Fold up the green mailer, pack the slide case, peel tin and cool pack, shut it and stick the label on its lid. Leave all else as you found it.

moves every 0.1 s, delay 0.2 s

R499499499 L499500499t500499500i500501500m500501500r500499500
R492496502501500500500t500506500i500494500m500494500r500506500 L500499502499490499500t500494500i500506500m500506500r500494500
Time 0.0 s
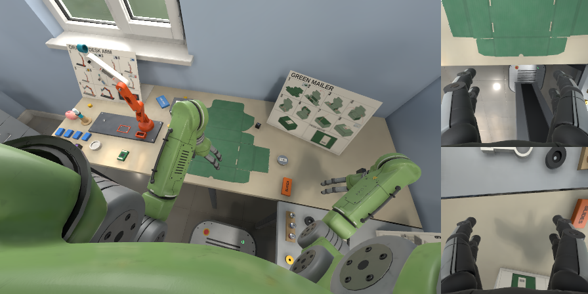C560 R629678302500600500403500524126t518426647i518574647m482574647r482426647e572636254 L482648325500600500597500477126t518574647i518426647m482426647r482574647e456611258

R480490507503500501500t500512500i500489500m500489500r500511500 L502498506497475497500t500488500i500512500m500512500r500488500
R472486511504500502500t500511500i500489500m500489500r500511500 L503498509495466496500t500489500i500512500m500512500r500488500
R470485512504500502500t500509499i500490499m500490499r500511499 L502499509495463496500t500491500i500511500m500511500r500489500
R470486512504499502500t500506500i500489500m500489500r500511500 L502498509495462496500t500494500i500511500m500511500r500489500
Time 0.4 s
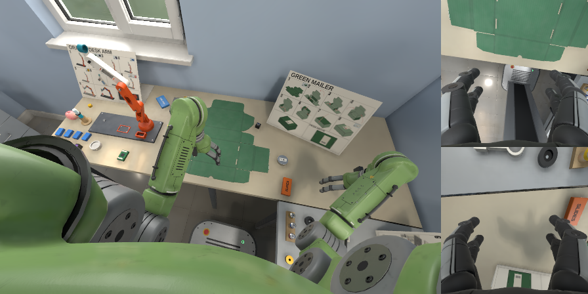C560 R624676304499600503403498524114t518435647i518565647m482565647r482435647e570636254 L483648327503600497600497500114t518565647i518435647m482435647r482565647e456611260

R470486511504499502500t500505500i500489500m500489500r500511500 L503498508496462495500t500495500i500511500m500511500r500489500
R471486511504500502500t500506500i500488500m500488500r500512500 L503498508496463495500t500495500i500511500m500511500r500489500
R471485512504500502500t500507500i500489500m500489500r500511500 L503498508495463496500t500493500i500511500m500511500r500489500
R471485512504499502500t500508500i500489500m500489500r500511500 L503498509495463496500t500492500i500511500m500511500r500489500
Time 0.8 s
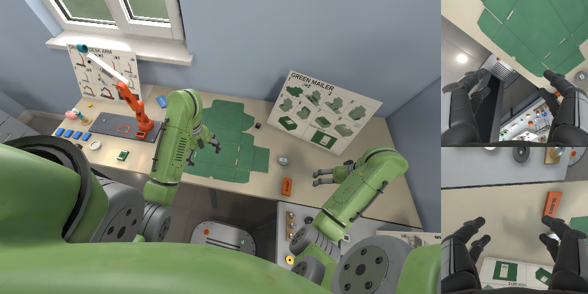C560 R612670309497600508403495523093t518443647i518553647m482553647r482448647e566636251 L485648331512599494584493553093t518557647i518448647m482448647r482552647e458611265

R470486511504499503500t500508500i500495500m500495500r500505500 L503499509495462496500t500491500i500505500m500505500r500495500
R470486511504499503500t500508500i500495500m500495500r500505500 L503499508495462496500t500491500i500505500m500505500r500495500
R471486511504500502500t500509500i500496500m500496500r500504500 L503498508496463496500t500491500i500504500m500504500r500496500
R471486512504500502500t500498500i500498500m500498500r500502500 L503497508496463495500t500503500i500502500m500502500r500498500e500509502
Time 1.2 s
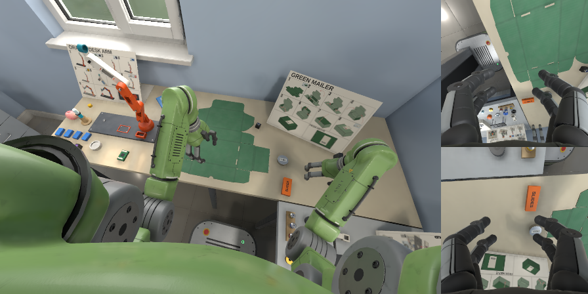C560 R599664315494599514403491522073t518453647i518542647m482542647r482458647e562635250 L487647335521598495543495590073t518547647i518458647m482458647r482542647e459614268

R471486511504499502500t500505499i500486498m500486498r500514498 L503498508495463495500t500495499i500514498m500514498r500486498e499504500
R471485511504499503500t500503500i500499500m500499500r500501500 L504499508495462496500t500497500i500501500m500501500r500499500e499503498
R471486511504500503500 L504499508495462496500e500508499
R471486511504500502500t500503501 L504498508495462496500t500498500
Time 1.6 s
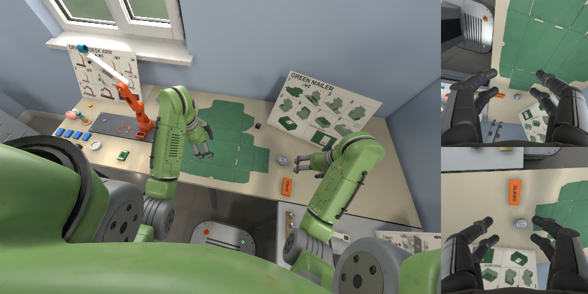C560 R587658320492598519403488520060t518458646i518534646m482534646r482466646e560635249 L489647339528596502489501599060t518542647i518466646m482466646r482534646e459618269

R471486512505499502500t500502500 L504498508495462495500
R471485512505499502500t500501500 L504498508495462495500
R471486511504499502500 L504498508495462496500
R471486511504500502500 L504498508495463496500
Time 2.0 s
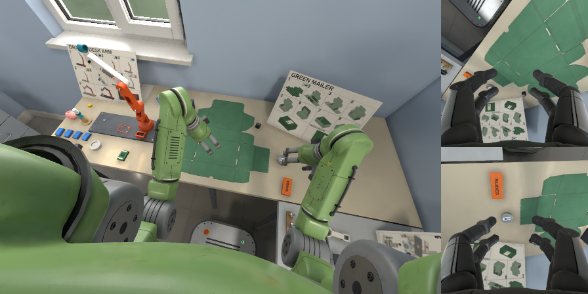C560 R574652326489596525403484519060t518462647i518538647m482538647r482462647e558634250 L491646343530595511438510578060t518538647i518462647m482462647r482538647e459622270

R471486511504500503500 L504498507495463496500
R478489508503499502500 L503499505496472497500
R490494503 L502499502499487498500
R498498500501500501500
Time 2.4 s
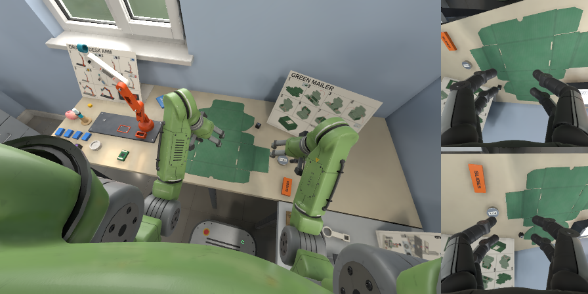C560 R562646331487594530404481518060t518462647i518538647m482538647r482462647e557634252 L493645347527594520408519535060t518538647i518462647m482462647r482538647e460628272

L500499499500500500500
hold
L500499499
hold
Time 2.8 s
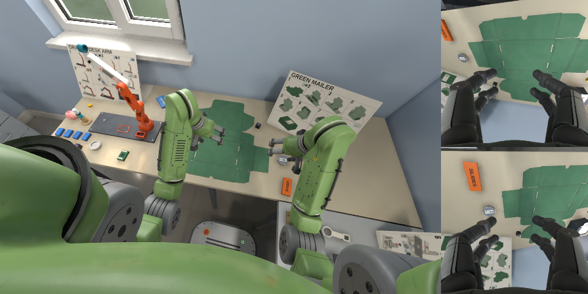C560 R561645331486594531404480518060t518462647i518538647m482538647r482462647e556634253 L493645348526594521406520529060t518538647i518462647m482462647r482538647e460629272

hold
R500499498
hold
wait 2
B500501500
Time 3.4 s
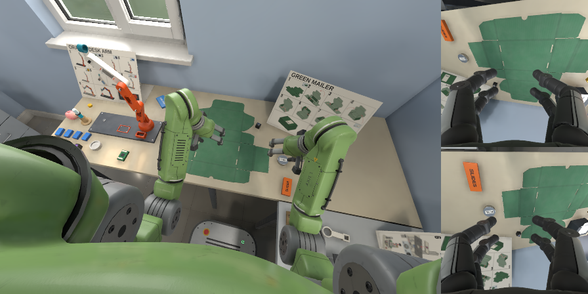C560 R561645331486594531404480518060t518462647i518538647m482538647r482462647e556634252 L493645348526594521406520529060t518538647i518462647m482462647r482538647e460629272

B498510502
B496524505
B493539508
B492547510
B491549510
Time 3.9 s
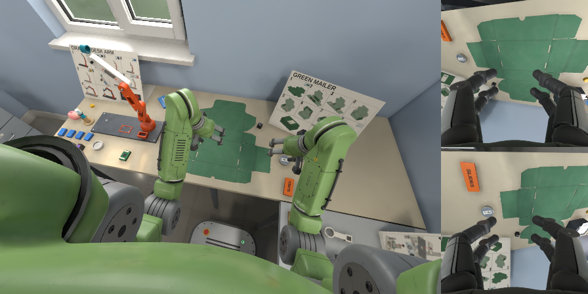C560 R559646331485594531404479518060t518462647i518538647m482538647r482462647e553634253 L491645348525594521406519529060t518538647i518462647m482462647r482538647e457629273

B492544509
B494533507
B497517503
hold
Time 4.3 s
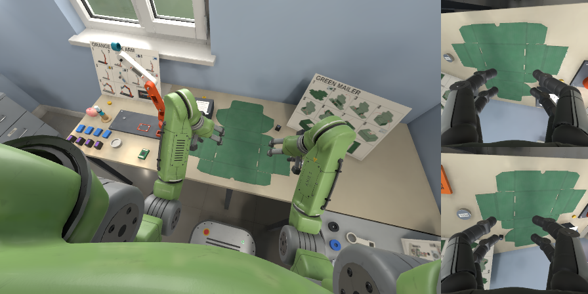C560 R562645331487594531403481518060t518462647i518538647m482538647r482462647e559634252 L494645348527594521406521529060t518538647i518462647m482462647r482538647e463629272

hold
hold
hold
hold
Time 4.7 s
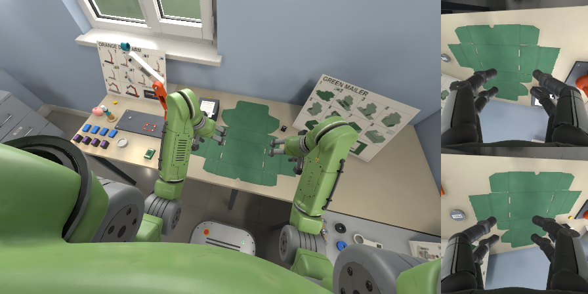C560 R562645331486594531404480518060t518462647i518538647m482538647r482462647e557634252 L494645348526594521406520529060t518538647i518462647m482462647r482538647e460629273

hold
hold
hold
hold
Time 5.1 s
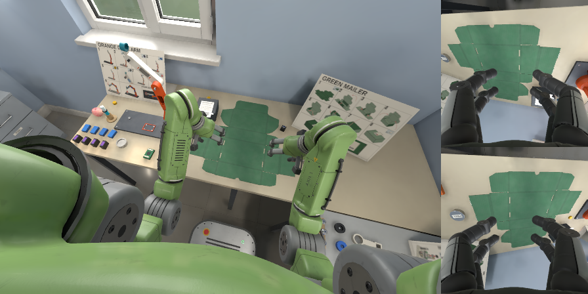C560 R561645331486594531404480518060t518462647i518538647m482538647r482462647e557634252 L493645348527594521406520529060t518538647i518462647m482462647r482538647e461629272

R501501499 L501500499
R500504499e500505500 L500504499e500505500
R499511499e500512500 L499511499e500512500
R499519499e500519500 L499519499e500519500
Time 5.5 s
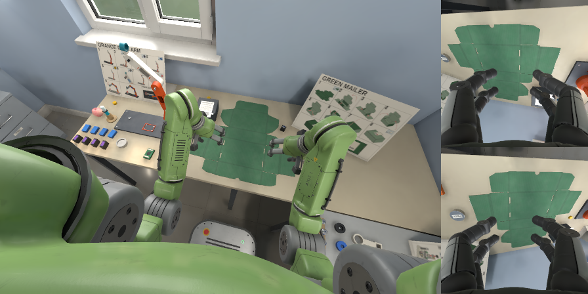C560 R561645331486594531404480518060t518462647i518538647m482538647r482462647e556634252 L493645348526594521406520529060t518538647i518462647m482462647r482538647e460629272

R499525499e500524500 L499525499e500524499
R500526499e500526500 L500526499e500525499
R500524499e500525500 L500524499e500524500
R500523499e500523500 L500523499e500523500
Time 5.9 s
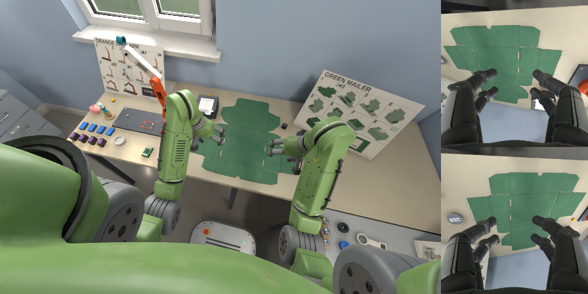C560 R561646331486594531404480518060t518462647i518538647m482538647r482462647e557635252 L493646348526594521406520529060t518538647i518462647m482462647r482538647e460629272

R499522499e500523500 L500523499e500523500
R499522499e500523500 L500523499e500523500
R500522499e500523500 L500522499e500523501
R500522499e500522501 L500521499e500523501
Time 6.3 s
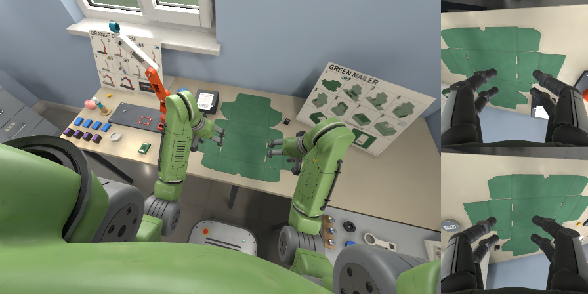C560 R561647331486594531404480518060t518462647i518538647m482538647r482462647e556635252 L493647348526594521406520529060t518538647i518462647m482462647r482538647e460629272

R500518499e500520501 L500518499e500521502
R500512499e500514502 L499512499e501516502
Le500507501
L500500499
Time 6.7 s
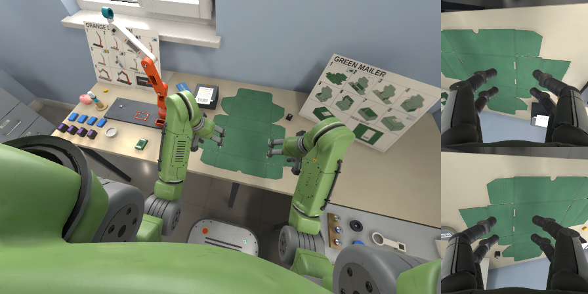C560 R561646331486594531404480518060t518462647i518538647m482538647r482462647e556635252 L493646348526594521406520529060t518538647i518462647m482462647r482538647e460629272

Re500500500 Le501500501
hold
hold
R507503516498500502500 L515505517499499504500
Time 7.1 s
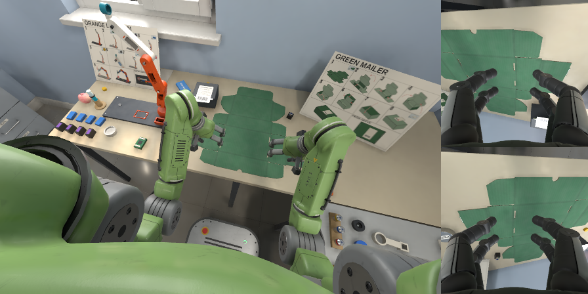C560 R561646331486594531404480518060t518462647i518538647m482538647r482462647e556635252 L493646348526594521406520529060t518538647i518462647m482462647r482538647e460630273

R514506533497499504500 L530510534498498508500
R518508541496499505500 L538512543498498509500
R518508541496499505500 L538512543499498509500
R517506539497499505500 L536512540499497509500
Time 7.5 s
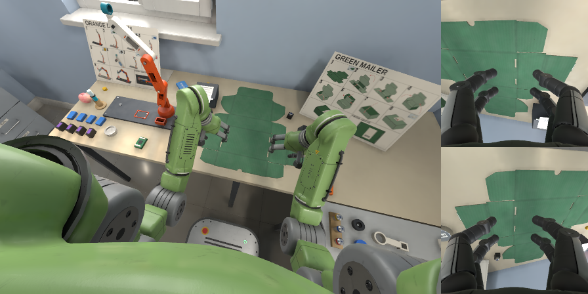C560 R564647338483594529404478518060t518462647i518538647m482538647r482462647e559634260 L499648355521596520405515527060t518538647i518462647m482462647r482538647e465628282

R516505538497499505500 L533515536499497508500
R516505537497499505500 L524525526500498505500
R516507537497500505500 L513536517501499503500
R514514532498500504500 L505539508
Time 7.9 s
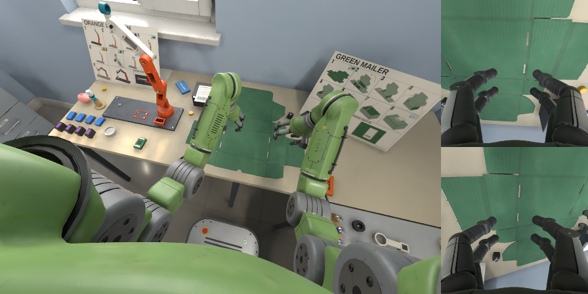C560 R570651354475594522406471518060t518462647i518538647m482538647r482462647e565629276 L513654372507598516403503524060t518538647i518462647m482462647r482538647e476623298

R510521525499500503500 L501535503
R505529514500500501500 L499526499
R502530504 L499517498
R500520499 L498511498
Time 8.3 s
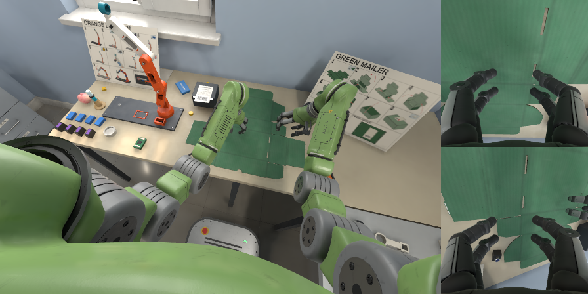C560 R576657368469594517408466518060t518462647i518538647m482538647r482462647e571623288 L517670377503599516403499523060t518538647i518462647m482462647r482538647e479626300

R499508500
Li500498502
hold
Li500497502
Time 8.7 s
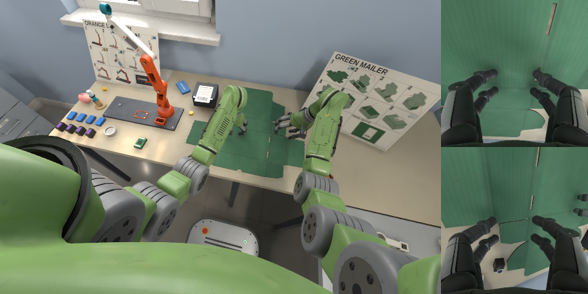C560 R577666370469593517408466518060t518462647i518538647m482538647r482462647e571625289 L518672378505598517403501523059t518538647i518463645m482462647r482538647e478627301

Li500497503
L498510498
Li500496503
R499500501
Lt500499500i500495503
hold
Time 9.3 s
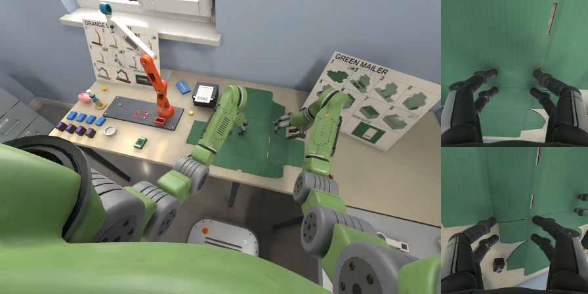C560 R577666370469593518408466518060t518462647i518538647m482538647r482462647e571625289 L518672378506598517403502523059t518538646i518464645m482462647r482538647e478627301

Li500494504
L496510494
L494510488
L493511481i500494502
L492511478
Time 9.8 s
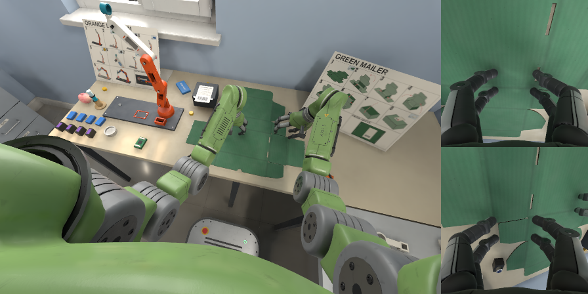C560 R577666370469593518408466518060t518462647i518538647m482538647r482462647e571625289 L517672377506598517403502523059t518538646i518463647m482462647r482538647e478627301

L492510478
L492510479t500501500i500499501
L494510483i500500501
Li500502501
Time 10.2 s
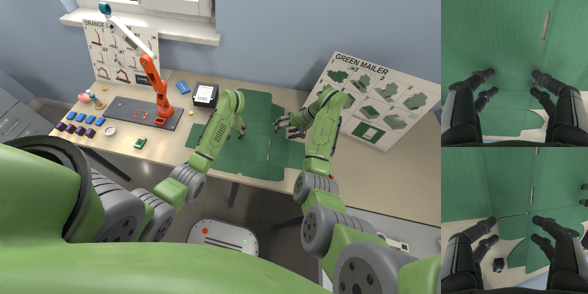C560 R576666370469593518408466518060t518462647i518538647m482538647r482462647e571625288 L515671371507598517403503522063t518537646i518458648m482462647r482538647e475630295

L497510494t501503501i500503501
hold
Li500504501
R500500505500498500500 Li500505500
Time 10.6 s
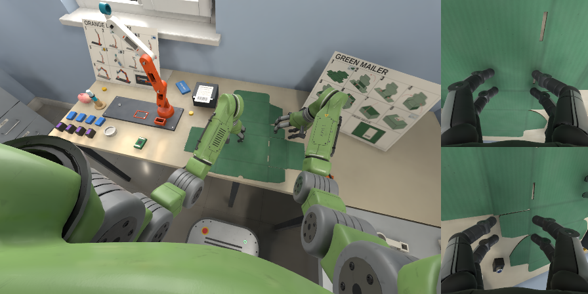C560 R576666370469593518408466518060t518462647i518538647m482538647r482462647e571625288 L514671367506598517403502523063t518537646i518458647m482462647r482538647e474631292

R502502515500496500500 Li500506500
R501506518500495500500 Lt501503500
R498512512 Li500506501
R494512505 Li500506501
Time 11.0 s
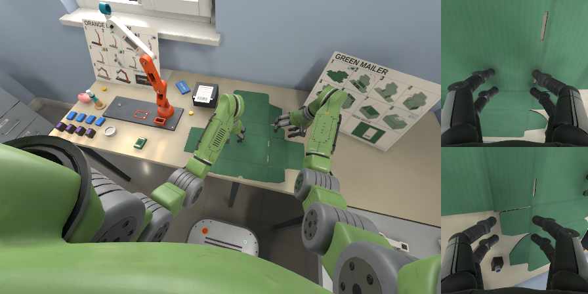C560 R577666373468593517407466515060t518462647i518538647m482538647r482462647e572622291 L514672367506598517403502523062t518537647i518459647m482462647r482538647e474631292

R490505502
R487504500 L496510497t501502500i500506501
R487504501 Li500506501
R490502501
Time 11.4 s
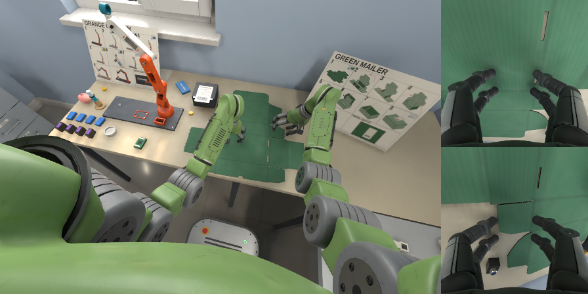C560 R575669377468594515407466513059t518463646i518538647m482538647r482462647e571620295 L514672367506598517403502523062t518538647i518460646m482462647r482538647e474631292

R493499500 Lt501502500i500506501
R496494499500500502500 Lt501501500i500506501
R496488499501500503500
R495481500501500503500
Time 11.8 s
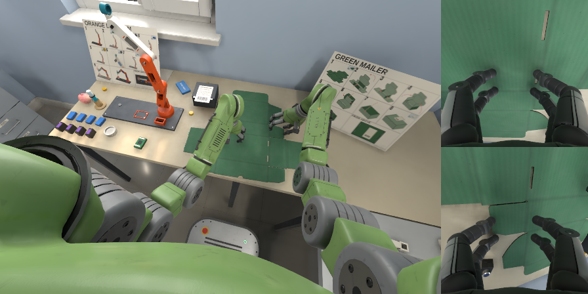C560 R572669378469594515407467513062t518460647i518538647m482538647r482462647e570620295 L515672367506598517403502523062t519539647i518461646m482462647r482538647e474631292

R491477500501500503500t500505500 Lt501500500
R487476501500500504500
R485478502500499504500t500501500
R483482503500499503500
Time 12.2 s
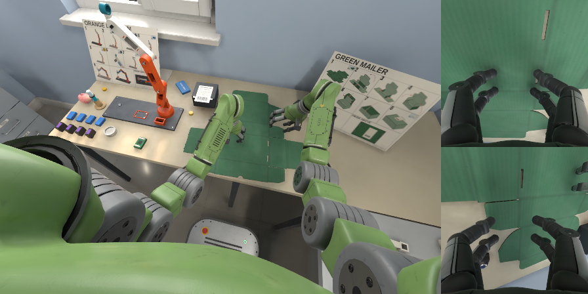C560 R570662377466592517408463512061t518461647i518538647m482538647r482462647e570620295 L514672367506598517403502523061t519539646i518462646m482462647r482538647e474631292

R481486503500500503500 Lt500500501
R494488501 Lt500499501
R520488496500500499500
R536500493500500497500
